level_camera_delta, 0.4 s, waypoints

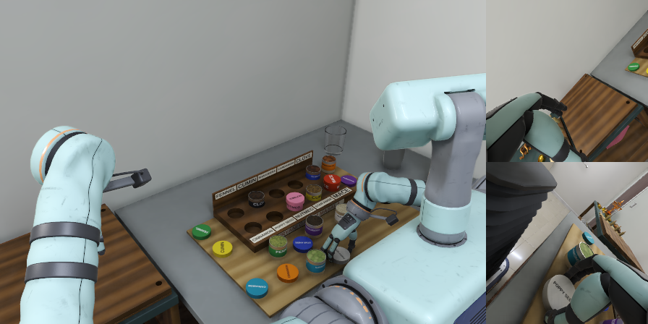R 245 787 816, 0 100 0, -89 0 -45, 51, tips 13 7 104, 18 71 105, 3 71 105. L -248 426 499, 0 100 0, 60 0 -80, 81, tips 13 10 103, 18 -89 104, 3 -90 105. Base. Camera 810, -1 52 85, 100 2 0

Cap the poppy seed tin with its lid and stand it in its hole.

R500492502500503500481t502532493i499478496m501489498 L500500500 B500500500
